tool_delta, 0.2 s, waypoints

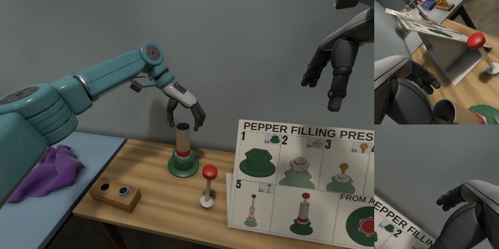R 258 126 304, 0 100 0, 23 0 97, 96, tips 15 -12 123, 21 106 124, 4 106 125. L -9 297 441, 0 100 0, -97 0 25, 63, tips 18 -8 124, 21 -86 125, 3 -86 125. Base. Camera 497, 0 56 83, 100 0 0

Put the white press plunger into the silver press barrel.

R500500500 L531474486500500509499t498501500i500501500m501501500
